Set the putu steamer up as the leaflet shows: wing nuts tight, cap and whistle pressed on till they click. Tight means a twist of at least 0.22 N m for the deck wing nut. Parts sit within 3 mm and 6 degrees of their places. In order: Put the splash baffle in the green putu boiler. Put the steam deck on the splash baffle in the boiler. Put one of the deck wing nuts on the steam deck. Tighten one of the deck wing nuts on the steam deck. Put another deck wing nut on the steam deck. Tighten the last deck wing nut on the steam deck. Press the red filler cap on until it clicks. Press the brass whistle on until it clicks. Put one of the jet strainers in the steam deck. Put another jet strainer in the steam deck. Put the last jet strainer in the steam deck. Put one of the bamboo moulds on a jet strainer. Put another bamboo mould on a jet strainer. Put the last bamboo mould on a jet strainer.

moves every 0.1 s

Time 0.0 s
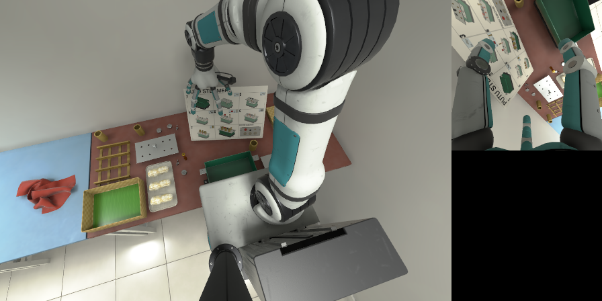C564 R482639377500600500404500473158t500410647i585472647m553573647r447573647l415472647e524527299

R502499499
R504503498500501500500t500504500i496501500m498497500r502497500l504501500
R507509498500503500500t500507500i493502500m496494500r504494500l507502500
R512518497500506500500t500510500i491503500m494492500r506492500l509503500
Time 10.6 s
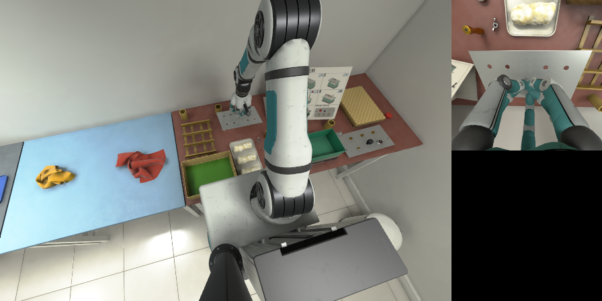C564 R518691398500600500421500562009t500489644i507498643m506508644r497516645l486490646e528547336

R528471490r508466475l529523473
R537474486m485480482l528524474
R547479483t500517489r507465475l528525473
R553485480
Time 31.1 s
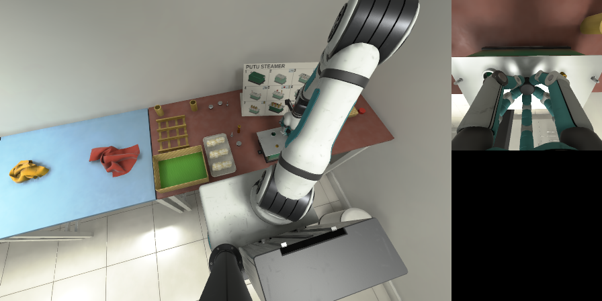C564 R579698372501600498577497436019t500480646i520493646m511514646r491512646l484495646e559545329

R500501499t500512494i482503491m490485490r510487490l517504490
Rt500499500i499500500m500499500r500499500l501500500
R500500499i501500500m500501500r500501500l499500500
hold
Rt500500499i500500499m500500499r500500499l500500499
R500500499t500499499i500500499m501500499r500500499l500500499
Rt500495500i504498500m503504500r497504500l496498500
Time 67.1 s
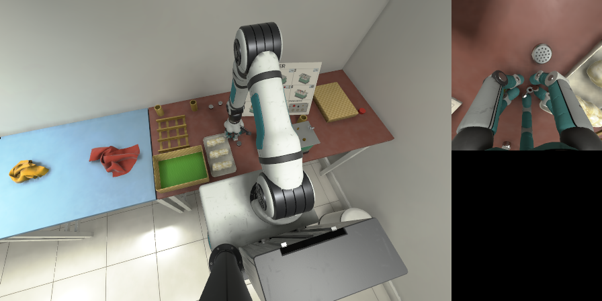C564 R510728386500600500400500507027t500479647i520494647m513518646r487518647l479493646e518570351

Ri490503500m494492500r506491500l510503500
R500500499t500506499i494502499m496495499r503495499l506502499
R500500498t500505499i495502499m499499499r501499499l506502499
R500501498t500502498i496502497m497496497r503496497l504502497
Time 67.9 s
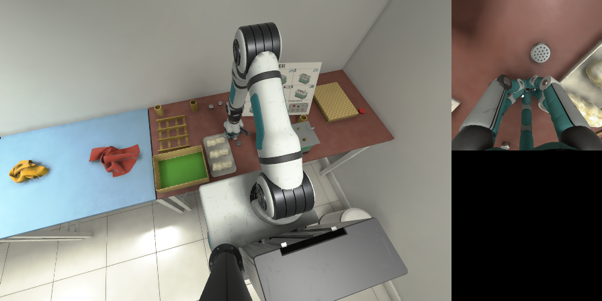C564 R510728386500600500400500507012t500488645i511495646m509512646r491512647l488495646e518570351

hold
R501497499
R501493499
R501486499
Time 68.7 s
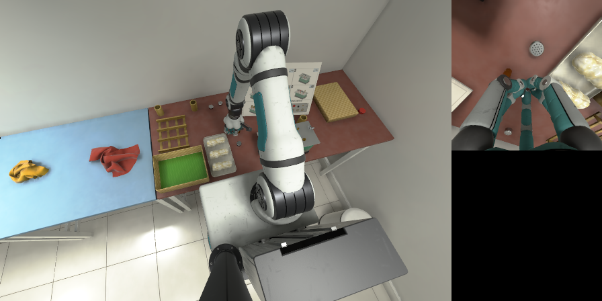C564 R509716385500600500400500507012t500488645i511495646m509512646r491512647l488495646e519560345

R502458498500499500500
R506461496500496500500
R511467494500493500500
R521472488499489500500
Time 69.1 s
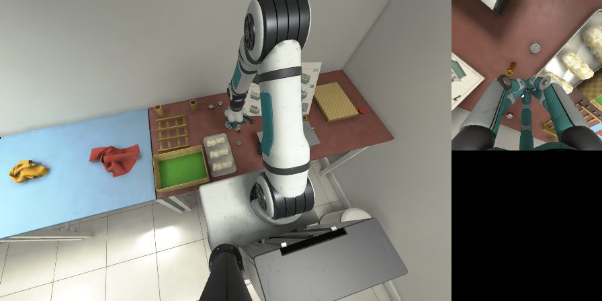C564 R512699384500600501400500502012t500488645i511495646m509512646r491512647l488495646e523548335

R531475483499485500500
R540478479500481500500
R544480476500478500500
R545483475500478499500
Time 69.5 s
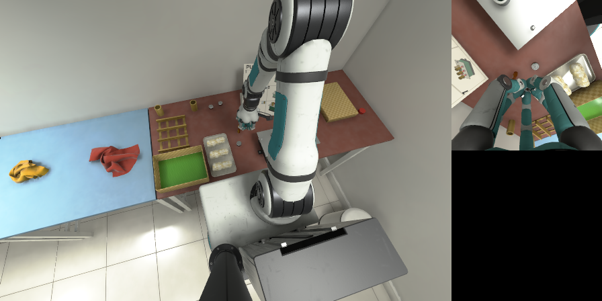C564 R527689376500600501403500475012t500488645i511495646m509512646r491512647l488495646e532538325

R543488476500480499500
R538495478499483499500
R532501482499487500500
R521509488500491500500
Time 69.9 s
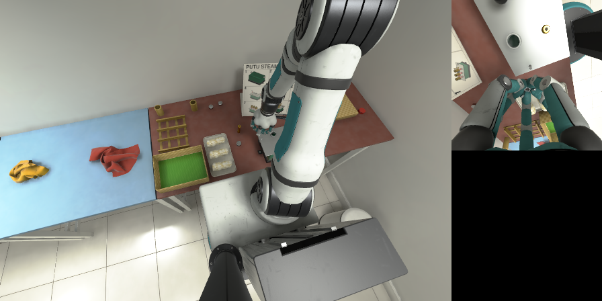C564 R543687367500600500413500451012t500488645i511495646m509512646r491512647l488495646e540535319

R511515494500495499500
R504514497
R502510499500499499500
R501504499
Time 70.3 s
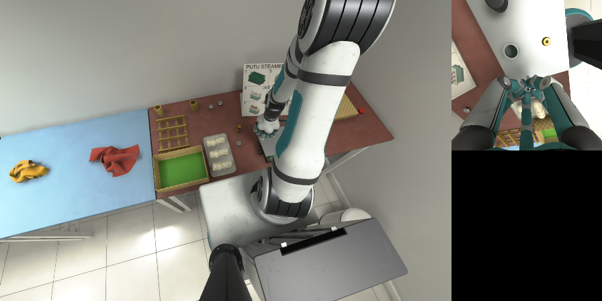C564 R546693365501600500415501447012t500488645i511495646m509512646r491512647l488495646e542537323

hold
R500499499
hold
hold
hold
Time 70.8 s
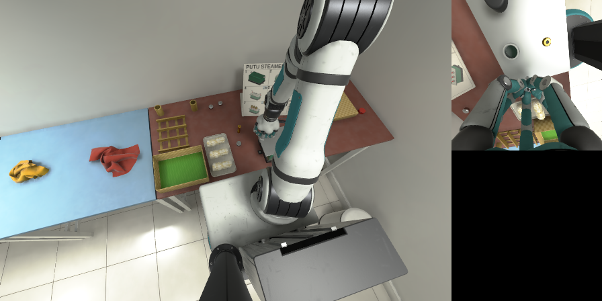C564 R546693365501600500416501446012t500488645i511495646m509512646r491512647l488495646e541537323

R501505499500500501500
R501510500
R501511500500501501500
R500508499
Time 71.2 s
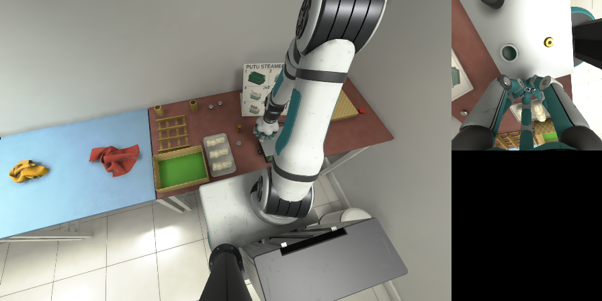C564 R546697365499600500415500447012t500488645i511495646m509512646r491512647l488495646e542540326

R500505499500500500500
R501504499
R501503499
hold
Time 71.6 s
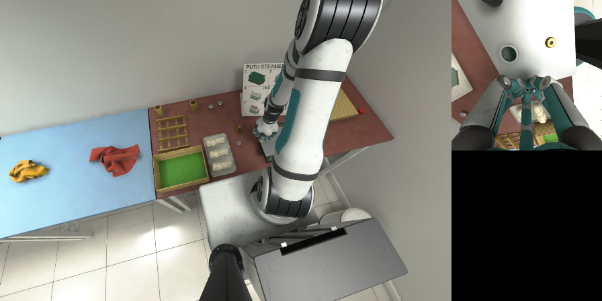C564 R546698366500600500415500447011t500488645i510495646m509511646r491511647l488495646e542541328

hold
R500501500
R500501501
R499501500
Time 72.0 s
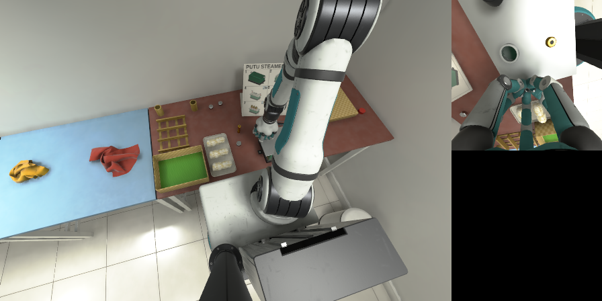C564 R546698366500600500415500447011t500488645i510494646m509511646r491511647l488495646e542541329

R499501499
R499501498
R499501497
R500501496
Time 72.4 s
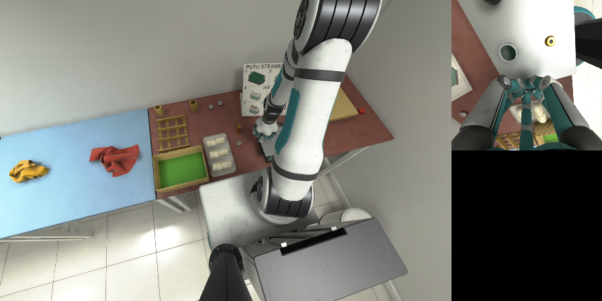C564 R546698365500600500415500447011t500488645i510494646m509511646r491511647l488494646e542541328

R502501496
R503500498
R503499499
R503499500
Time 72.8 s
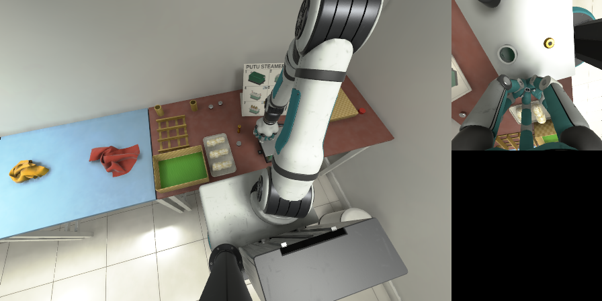C564 R547698365500600500415500447012t500488645i511494646m509511646r491511647l488494646e543541328

R502499501
R501499502
hold
R500499502
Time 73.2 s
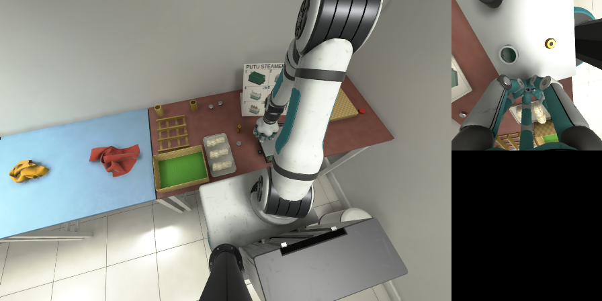C564 R547698366500600500415499447012t500488645i511495646m509512646r491512647l488495646e543541329

R499500502
R499501500
R500501499
R500501499
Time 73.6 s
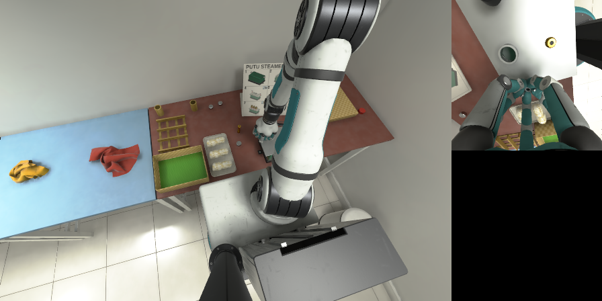C564 R546699366500600500415500447012t500488645i511495646m510512646r491512647l488495645e542541329

Rt500501500i497503498m496497498r503496497l502502499
hold
R501499499
hold
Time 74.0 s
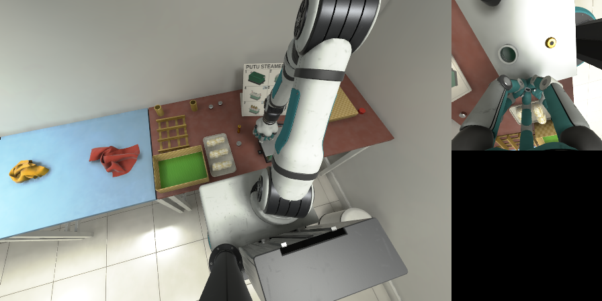C564 R546699365500600500415500447012t500488645i511495646m510512646r491512647l488494646e542542329

R500501499m496496498
R500502499
R500503499
R501503499500501500500
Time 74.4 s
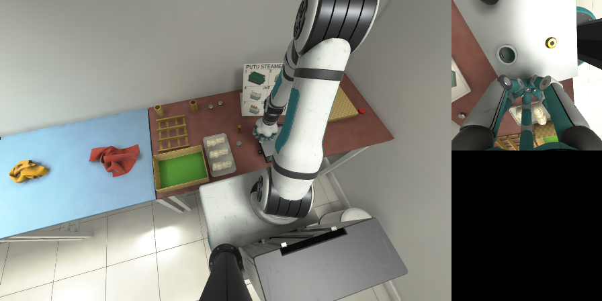C564 R546700365500600500415500447012t500488646i511495646m510512647r491512647l488494646e542542330

R501502499500512500500
R500501499500528500500
R500501499500541500500i497503498
R500500499500548500500i496504497m495496497r503495497l503502498
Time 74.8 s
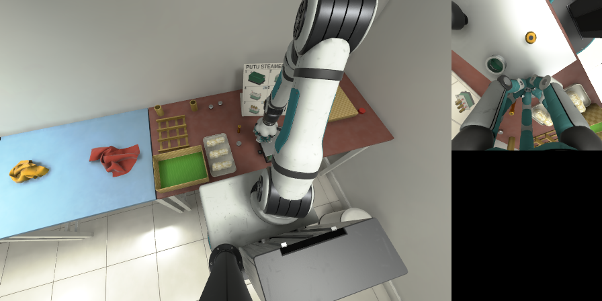C564 R546701365500600500401500490012t500488646i511494646m510511647r492512646l488495646e543543330

R500500499500552500500
R500500499500553500500
R500500499500550500500
R500500499500544500500i496504498
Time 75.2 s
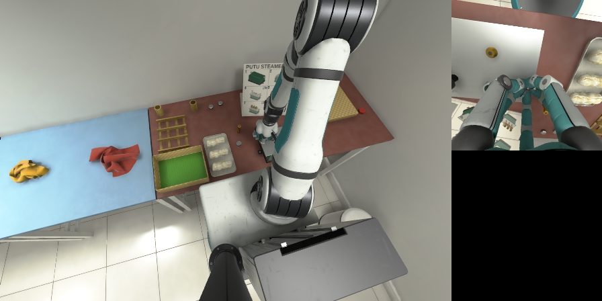C564 R546701365500600500420500560011t500488646i511493646m510511646r492511646l488495645e543542330

R500500500500530500500
R500500500500513500500
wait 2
Rt500501499i497504498m496498498r503497498l502502499
R499500501t500492501i507501500m502505500r497505500l493499501
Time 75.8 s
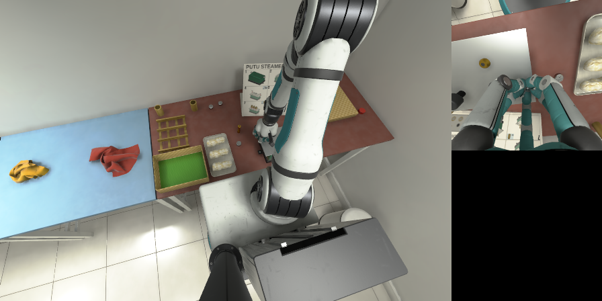C564 R546701365500600500433500574011t500487646i511493646m510511646r492511646l488494645e543542330

Rt500480502i521496501m510517501r489516501l479495502
R499500501t500476502i527495501m513521501r485520501l473493501
R498499501t500479500i527495500m513518500r487518501l476494500
R498498501t500488499i515496500m508511500r492511500l487496500
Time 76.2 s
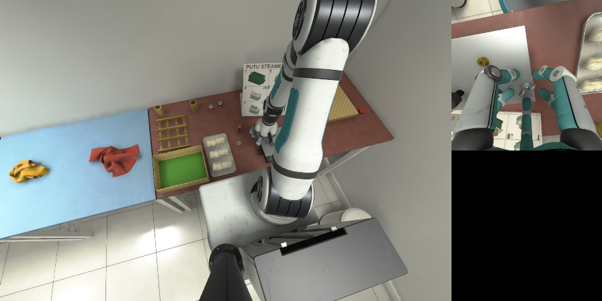C564 R546701365500600500433500574055t500464647i534489647m521529647r479528647l465488647e542543330

R498498502i506498500
R498499502
R498499502
R498498502
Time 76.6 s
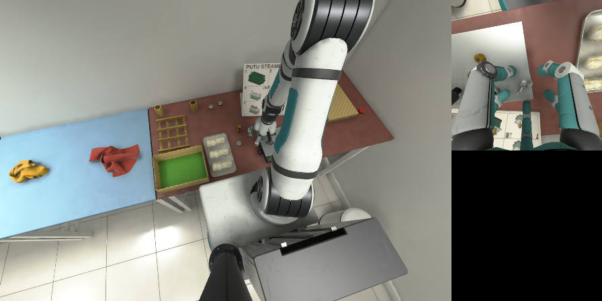C564 R545701366500600500433500574067t500458647i541487647m525534647r475534647l460487647e542543330

R498498502
R499499502
R499499501
R498498501
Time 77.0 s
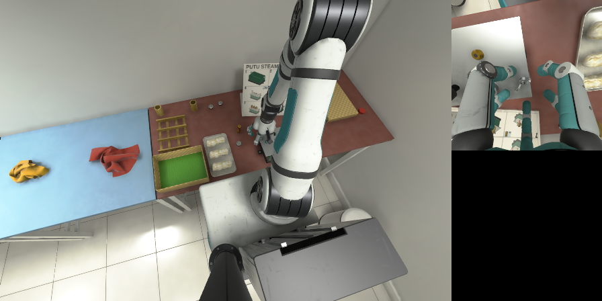C564 R544700368500600500433500574067t500458647i541487647m525534647r475534647l460487647e541543331

R498498502
R498498502
R498499501
R498499502
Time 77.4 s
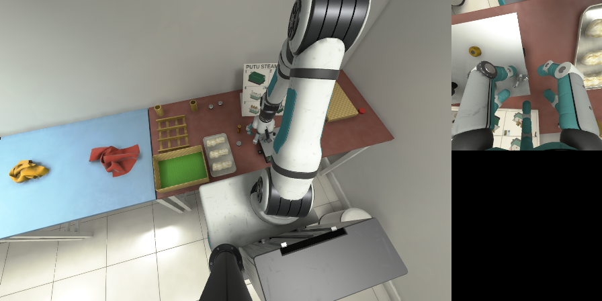C564 R543700369500600500433500574067t500458647i541487647m525534647r475534647l460487647e540543331

R498499502
R497498501
R493498498
R488499495
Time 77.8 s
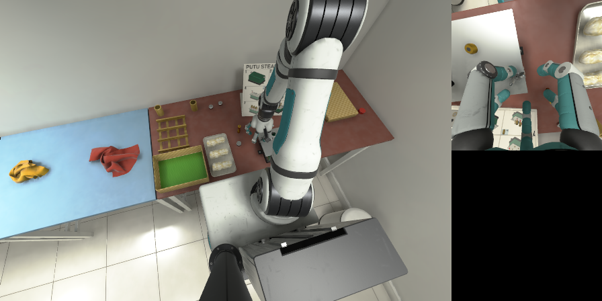C564 R541699369500600500433500574067t500458647i541487647m525534647r475534647l460487647e539543330

R485500499
R485500506
R490499512
R496499516
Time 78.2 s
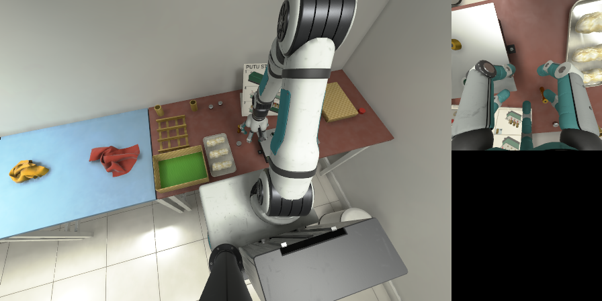C564 R535699371500600500433500574070t500455647i541487647m525534647r475534647l460487647e536543332

R504499516t500505499
R510499515
R516500509t500505499
R519500503
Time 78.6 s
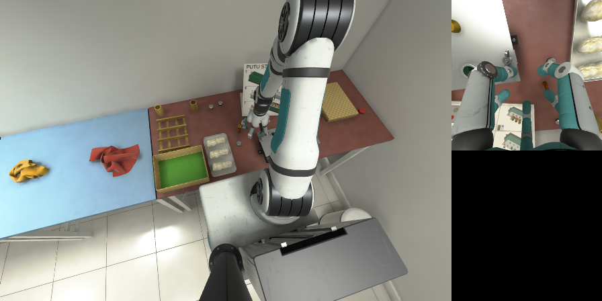C564 R538700377500600499433500574066t500461646i541487647m525534647r475534647l460487647e538545333

R517499494
R514499488t500497501
R507500483t500495501
R500500481t500494502
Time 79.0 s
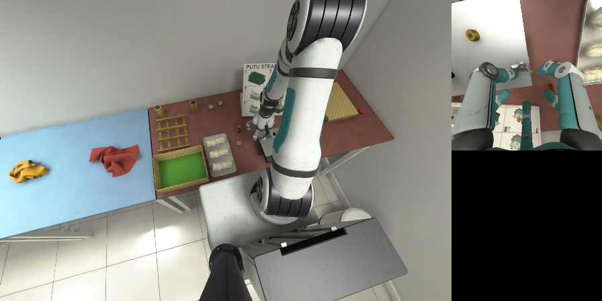C564 R543699373500600500433500574064t500463645i541487647m525534647r475534647l460487647e540544332

R493500483t500493502
R487500487t500494501
R484500494t500495501
R483500502
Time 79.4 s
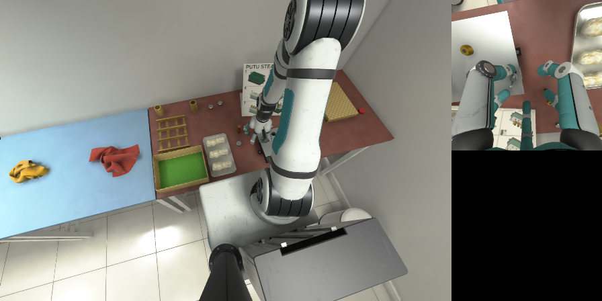C564 R538700369500600500433500574070t500454647i541487647m525534647r475534647l460487647e538543331

R486500509t500501500
R491499514t500504499
R499499516t500506499
R506499516t500507498
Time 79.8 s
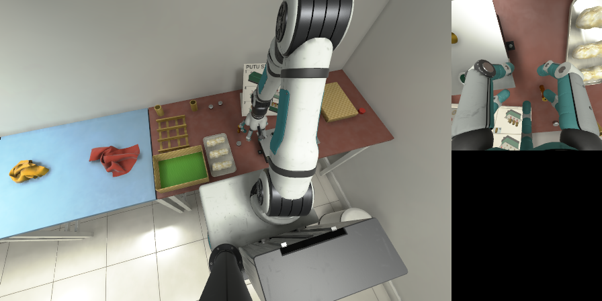C564 R535700373500600499433501574071t500453648i541487647m525534647r475534647l460487647e536544333

R513499513t500507499
R518500508t500506499
R519500499
R517499492
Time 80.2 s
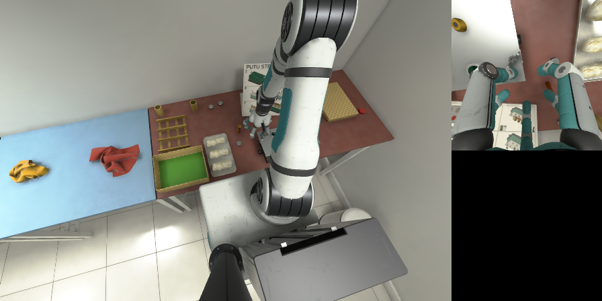C564 R540700377500600499433500574064t500463646i541487647m525534647r475534647l460487647e539545333

R511499485t500497501
R505500482t500495501
R497500482t500494501
R491500484t500493501
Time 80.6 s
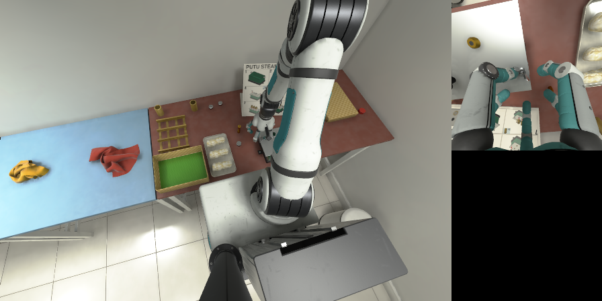C564 R542700371500600500433500574065t500462646i541487647m525534647r475534647l460487647e540543331

R485500490t500493501
R483499497
R484499505
R488500511t500502500
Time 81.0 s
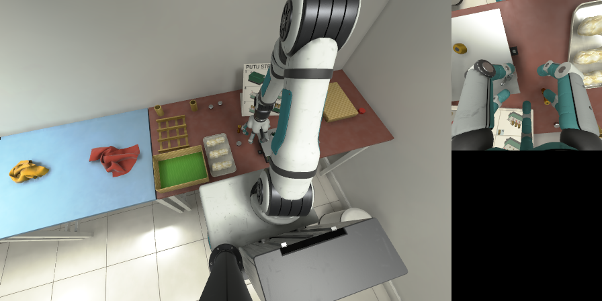C564 R536700370500600500433500574071t500452647i541487647m525534647r475534647l460487647e536543331

R494500515t500504500
R501499516t500506499
R509499515t500508499
R516499514t500508499
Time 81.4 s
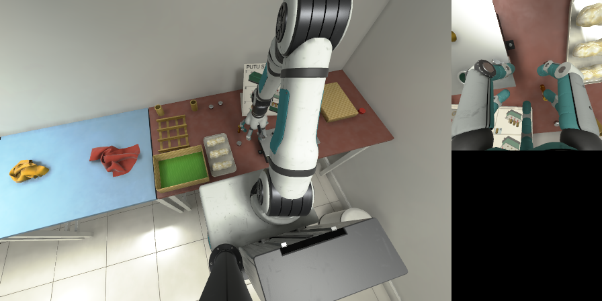C564 R536700375500600499434501575069t500455647i541487647m525534647r475534647l460487647e537545334

R520499508t500505499
R519500496
R514500488t500497500
R508500483t500495501
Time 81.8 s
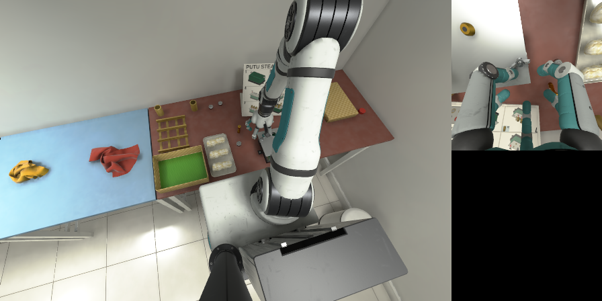C564 R542700375500600500433500574064t500463645i541487647m525534647r475534647l460487647e540545333

R501500482t500494502
R495500483t500494502
R488500487t500494501
R484500492t500495501
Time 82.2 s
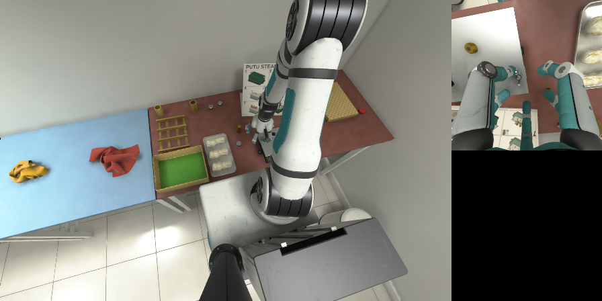C564 R541700369500600500433500574068t500457647i541487647m525534647r475534647l460487647e539543331

R483499500
R485499507t500501500
R490499513t500503499
R497499516t500505499
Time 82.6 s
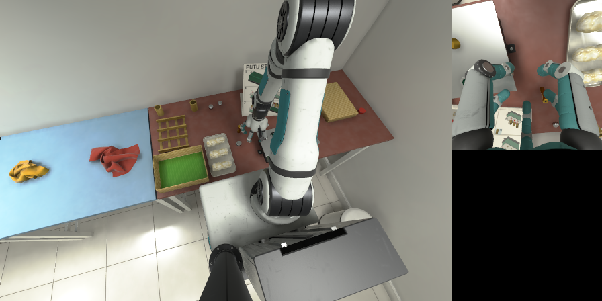C564 R535700372500600499433500574072t500452648i541487647m525534647r475534647l460487647e536544332

R505500516t500507499
R511499514t500508499
R518499513t500508499
R521501503t500503499
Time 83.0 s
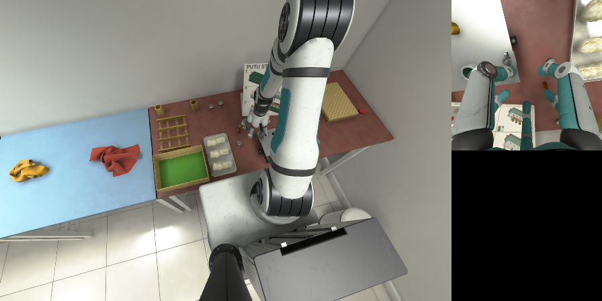C564 R539700377500600499434500575066t500460646i540487647m525534647r475534647l460487647e538545334

R517500495
R511499488
R506499485t500495501
R502500485
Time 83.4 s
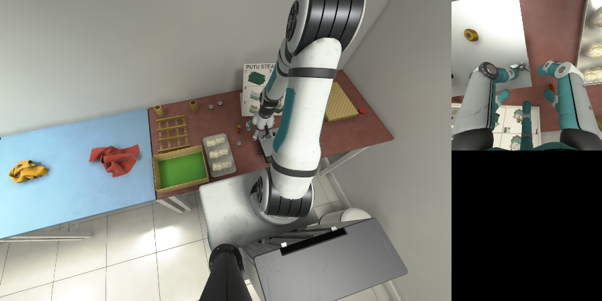C564 R543700373500600500433500574064t500463645i540487647m525534647r475534647l460487647e540544332

R498500487t500493502
R496500489t500494502
R497500492t500494501
hold
